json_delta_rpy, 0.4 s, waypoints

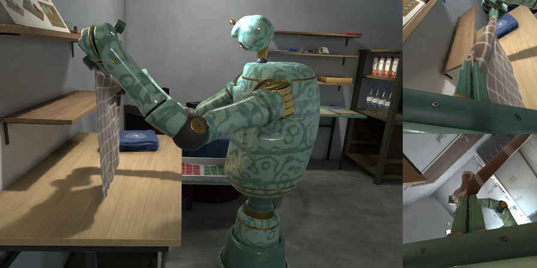R 575 -120 1241, 20 97 -11, -46 -1 -89, 2. L 573 209 1352, 30 -92 -26, -67 0 -74, 2. Base. Camera 302 1136 1397, -4 -96 -26, -100 3 5

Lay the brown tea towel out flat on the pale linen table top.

{"right": {"position": {"x": -0.1, "y": -2.0, "z": 0.0}, "rotation": {"roll": 1.2, "pitch": -17.5, "yaw": 1.7}, "grip": 0.00}, "left": {"rotation": {"roll": -1.2, "pitch": -9.4, "yaw": -1.3}, "grip": 0.00}, "base": {"forward": -0.5, "left": 0.0, "turn_left": 0.0}}
